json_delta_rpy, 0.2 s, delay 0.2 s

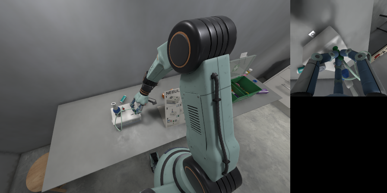R 350 198 120, -29 44 -85, -49 69 53, 7, tips 0 -9 144, 12 5 146, -12 5 146. Base. Camera 42 196 730, 56 -11 -82, -20 -98 0

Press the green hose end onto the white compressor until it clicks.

{"arm": {"position": {"x": 0.1, "y": -0.3, "z": -4.9}, "grip": 0.00}}
